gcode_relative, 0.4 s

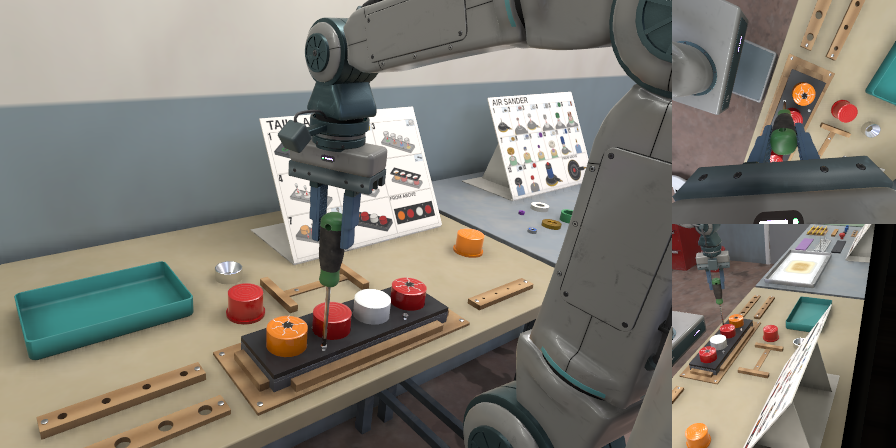R 370 31 1077, 1 -1 -100, 90 44 0, 31. Base. Camera -117 388 1351, 74 -55 -40, -57 -82 6

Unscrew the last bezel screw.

G91 G1 X2.0 Y-0.5 Z0.0 A-0.1 B0.5 C25.9 S0.4
